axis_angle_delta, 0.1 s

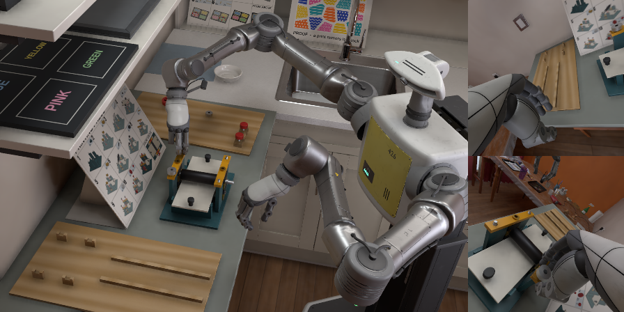R 620 -353 144, 1 -1 -100, 24 97 -1, 29, tips 15 29 134, 26 74 136, 7 74 135, -11 44 71. L 526 57 183, 0 -1 -100, -100 2 0, 30, tips 15 -28 134, 25 -74 135, 7 -73 135, -11 -74 131. Base. Camera 1001 1096 1235, -29 -75 -60, -95 32 6

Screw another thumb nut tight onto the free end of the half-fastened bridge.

right position: 0.1 0.2 0.1; rotation: 0.02 0.03 1.00 23.7; gripper: 2.3; thumb: 0.1 0.4 0.0; index: 0.0 0.0 0.0; middle: 0.0 -0.5 0.0; ring: 0.0 0.0 0.0
left position: 0.0 0.1 0.0; rotation: -0.57 0.82 -0.02 0.1; gripper: 2.9; thumb: 0.0 0.0 0.0; index: -0.1 -0.1 0.0; middle: 0.0 0.1 0.0; ring: 0.0 0.0 0.0
base: 0.0 0.0 0.0
